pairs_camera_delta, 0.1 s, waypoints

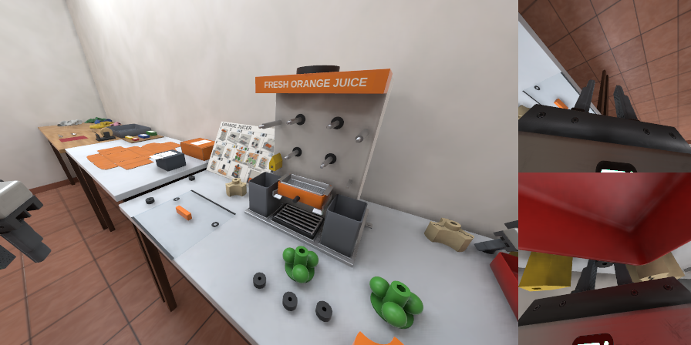R 662 214 499, 0 54 84, -100 1 -1, 30. L -368 129 267, -2 83 55, -97 12 -21, 36. Base. Camera 423, 0 -91 -42

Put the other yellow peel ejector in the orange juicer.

R: position x=+0 y=-27 z=-13 rotation rx=+0.0 ry=-0.3 rz=-0.2 grip=-30 | L: position x=+0 y=+0 z=+0 | base forward=+0 left=+0 turn_left=+0.0
